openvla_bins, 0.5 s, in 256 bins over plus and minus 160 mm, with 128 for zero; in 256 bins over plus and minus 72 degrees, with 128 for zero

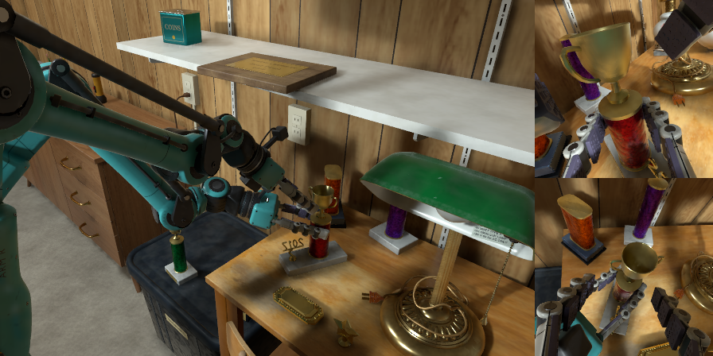R 74 43 885, 62 47 62, 45 44 -78, 78. L 123 111 936, 96 28 3, -12 49 -87, 45. Camera 658, 0 -87 -49

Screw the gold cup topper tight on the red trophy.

153 123 136 128 128 128 172 128 128 128 128 128 128 61
